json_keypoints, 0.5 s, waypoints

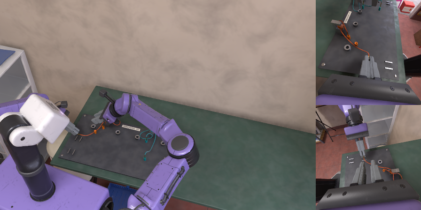R 507 113 143, -8 72 -69, 99 11 0, 18. L 467 212 50, 9 -70 -71, -99 -13 0, 3. Base. Camera -242 -426 1196, 65 23 -73, 37 -93 4
{"right": {"points": [516.3, 26.3, 225.0, 487.6, 110.9, 142.7, 525.6, 115.1, 142.6]}, "left": {"points": [455.7, 295.4, 135.1, 455.6, 210.1, 49.9, 478.0, 213.1, 49.9]}, "base": [0.0, 0.0, 0.000]}

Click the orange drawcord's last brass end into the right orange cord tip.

{"right": {"points": [509.4, 84.9, 214.6, 480.6, 166.5, 129.3, 518.6, 170.9, 129.3]}, "left": {"points": [480.1, 297.9, 215.4, 480.3, 212.8, 130.2, 500.6, 215.3, 130.3]}}
